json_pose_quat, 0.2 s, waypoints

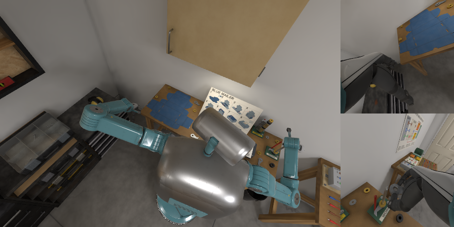R 445 -565 205, 41 0 -91, 0 -100 0, 17, tips 17 25 107, 17 67 108, 6 45 62. L 285 525 192, -17 -4 -98, -95 -26 17, 96, tips 15 12 123, 21 -106 124, 4 -106 125. Base. Camera -231 89 1149, 54 17 -82, 35 -93 4
{"right": {"position": [0.445, -0.565, 0.205], "rotation": [0.001, -0.977, -0.001, -0.211], "gripper": 0.017, "thumb": [0.017, 0.025, 0.107], "index": [0.017, 0.067, 0.108], "middle": [0.006, 0.045, 0.062]}, "left": {"position": [0.285, 0.525, 0.192], "rotation": [0.068, 0.792, -0.605, -0.054], "gripper": 0.096, "thumb": [0.015, 0.012, 0.123], "index": [0.021, -0.106, 0.124], "middle": [0.004, -0.106, 0.125]}, "base": [0.000, 0.000, 0.000]}

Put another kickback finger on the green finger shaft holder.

{"right": {"position": [0.445, -0.575, 0.204], "rotation": [-0.008, -0.978, 0.024, -0.209], "gripper": 0.001, "thumb": [0.018, 0.039, 0.101], "index": [0.020, 0.052, 0.100], "middle": [0.006, 0.044, 0.062]}, "left": {"position": [0.285, 0.526, 0.192]}}
